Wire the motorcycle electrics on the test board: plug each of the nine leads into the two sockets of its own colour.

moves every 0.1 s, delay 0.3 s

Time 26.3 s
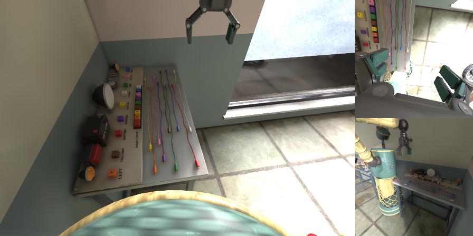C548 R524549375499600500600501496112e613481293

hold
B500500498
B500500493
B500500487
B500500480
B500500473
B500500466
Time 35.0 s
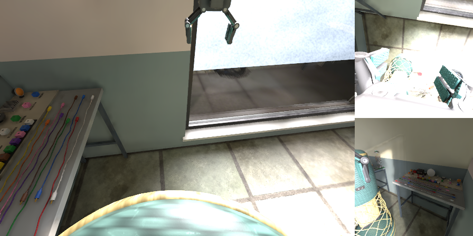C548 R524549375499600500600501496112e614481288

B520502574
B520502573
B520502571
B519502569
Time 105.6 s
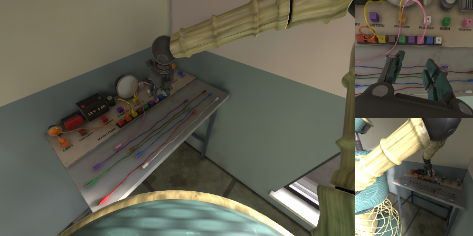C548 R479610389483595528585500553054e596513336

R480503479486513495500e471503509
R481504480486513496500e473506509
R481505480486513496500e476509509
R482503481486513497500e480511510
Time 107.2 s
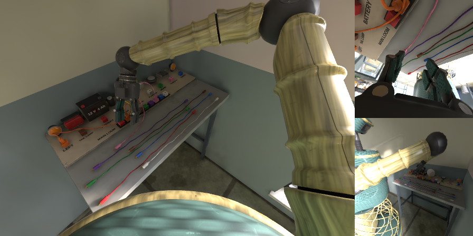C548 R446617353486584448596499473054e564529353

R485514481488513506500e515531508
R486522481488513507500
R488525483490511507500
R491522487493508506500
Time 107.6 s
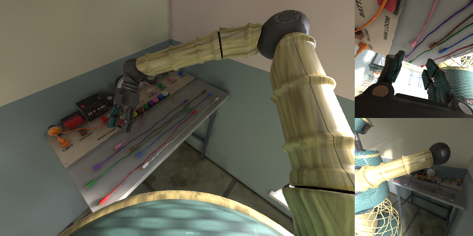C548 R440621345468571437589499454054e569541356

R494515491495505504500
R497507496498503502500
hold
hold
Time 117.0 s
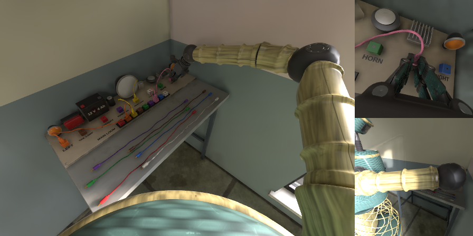C548 R494634461459581541567497574013e600559353

R505489494499500501500e510498496
R510478489498499501500e516495493
R517469485497497499500e519488490
R519462483496494495500e516482489
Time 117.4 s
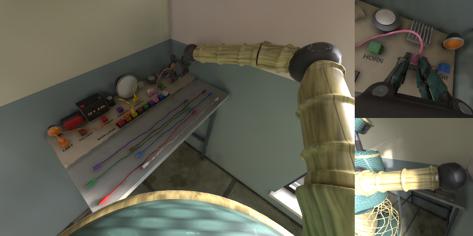C548 R495633460459581541567497574023e600559353

R520460482496491491500
R518465483496489488531
R514476485495488487500
R509489488495488486500
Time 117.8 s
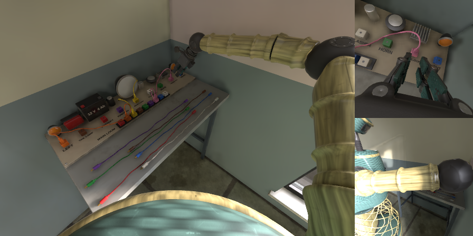C548 R502618454460585535562497578023e607554349

R505498491496487486500e485492504
R503503491497487485500e483493505
R503504490497487485500e482492505
R502502490497488485500e482490504
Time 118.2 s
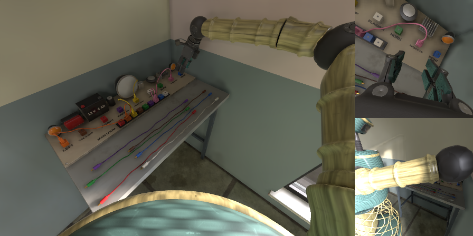C548 R508610448472593524546492588054e607544347

R502503490498488485500
R502504491499488485500
R501504490499488485500
R501503490499488485500
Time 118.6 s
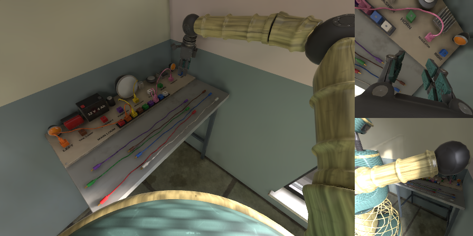C548 R509611444489598516526487596054e600542349

R501503489500488485500e483491502
R501504490500488485500e485492501
R501504490501488485500e484489500
R500504489501488485500e484488499
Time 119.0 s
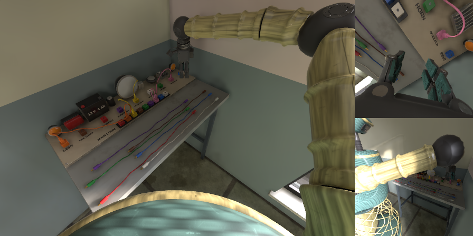C548 R510613440506599514507485599054e592536350

R499504488501488485500e485489499
R500503489502488486500
R500504489502488486500
R499505488503487485500
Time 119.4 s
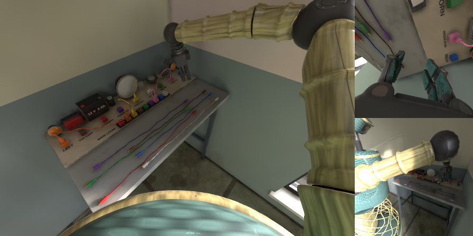C548 R510615435527594519483485597054e586532350

R499504488503487485500
R499504488503488486500e487491498
R500505488504488487500
R500507487504488487500
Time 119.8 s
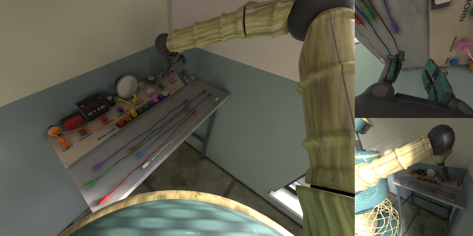C548 R510617430543585530461488591054e579526349

R499509485504488486500
R499514482505488487500e485493499
R501521479505488488500e486498501
R503524479505490489500e486501502
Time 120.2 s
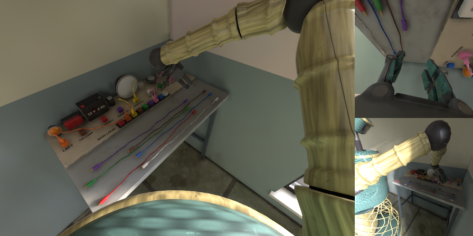C548 R510620424553573543443493582054e573521348

R502521483504492492500
R500514488502495495500
hold
hold
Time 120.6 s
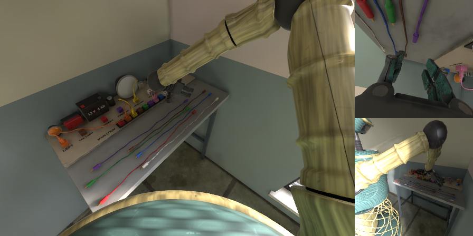C548 R511629416556560558429498570054e567520348

R500500500
hold
hold
R501505499500500500470
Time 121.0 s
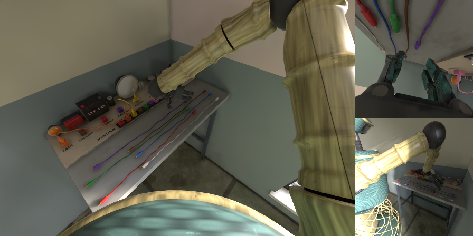C548 R511631414556557560427500568054e564520348

R501510498
R500513498
R500513498e498510505
R500512499e499510505
R501509500e498507503
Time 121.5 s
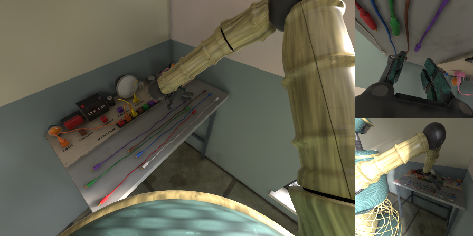C548 R511634413556557560427500568038e564521349

R500506500e498504502
Re499502501
R500502500
hold
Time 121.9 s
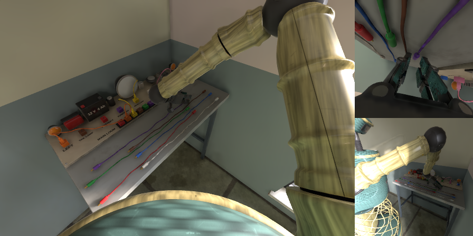C548 R511639413556557560427500568024e563524350

R500502500500500500490
R500502500500500500490
R500502500499500500490
R500502500499500500493
R501502500500500500493
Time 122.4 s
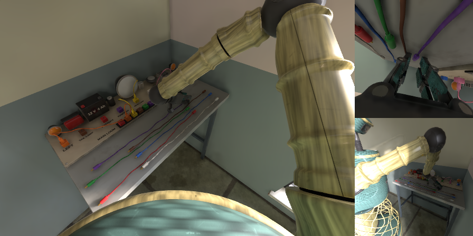C548 R511639413556557560427500568024e563525351

R501502500500500500494
R501501500499500500494
R501501500499500500494
hold
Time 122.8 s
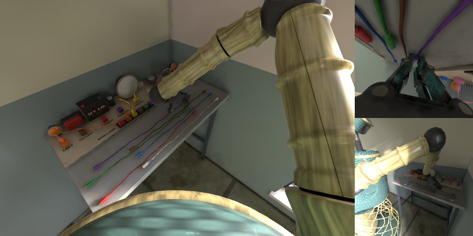C548 R511639413556557560427500568011e562525351

hold
R501494500499502502500
R500486501498505504500e511495497
R498475503497508507500e516492495
